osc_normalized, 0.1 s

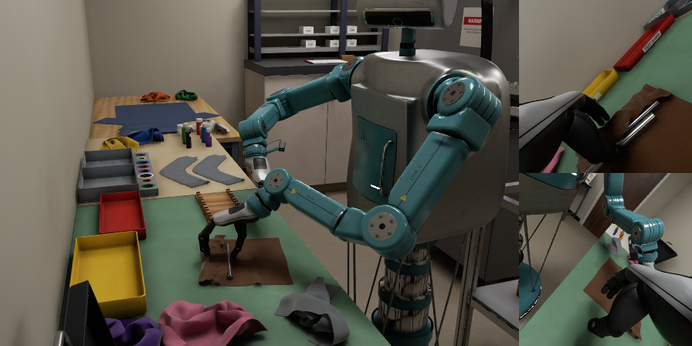R 372 -144 72, 0 4 -100, 15 99 4, 50, tips 15 14 124, 21 79 125, 4 79 125. L 525 2 31, 22 -4 -97, -96 19 -22, 49, tips 15 -16 124, 21 -80 125, 4 -80 125. Base. Camera 749 1102 589, -27 -91 -31, -96 28 0

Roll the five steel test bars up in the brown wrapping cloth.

[0.000, 0.000, 0.000, 0.000, 0.000, 0.000, -0.05, 0.000, 0.000, 0.000, 0.000, 0.000, 0.000, 0.000, 0.000, 0.000, 0.008, -0.001, 0.000, 0.000, 0.010, 0.003, -0.17, 0.000, 0.009, 0.000, 0.000, -0.008, 0.000, 0.000, -0.010, -0.001, 0.000, 0.000, 0.000]
